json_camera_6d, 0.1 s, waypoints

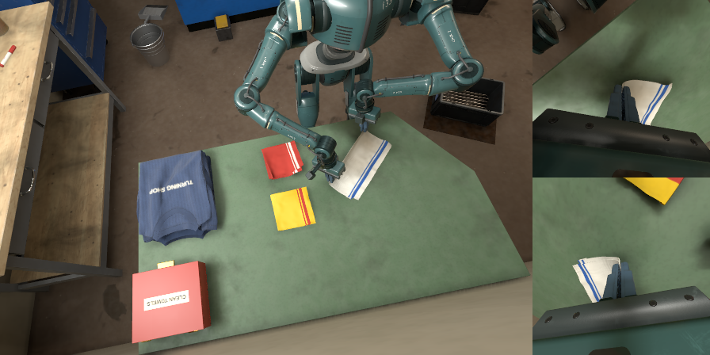R 253 6 1067, 28 51 81, -76 -40 51, 3. L 410 -205 1139, 28 51 81, 76 40 -51, 2. Base. Camera 1843, -8 -38 -92
{"right": {"position": [0.253, 0.006, 1.067], "rotation": [-0.589, 0.761, -0.270, -0.757, -0.403, 0.514], "gripper": 0.003}, "left": {"position": [0.410, -0.205, 1.139], "rotation": [0.584, -0.765, 0.272, 0.760, 0.398, -0.513], "gripper": 0.002}, "base": [0.000, 0.000, 0.000]}

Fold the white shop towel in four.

{"right": {"position": [0.227, -0.003, 1.094], "rotation": [-0.589, 0.762, -0.271, -0.758, -0.404, 0.512], "gripper": 0.006}, "left": {"position": [0.385, -0.214, 1.166], "rotation": [0.584, -0.764, 0.273, 0.760, 0.397, -0.514], "gripper": 0.000}, "base": [0.000, 0.001, 0.000]}
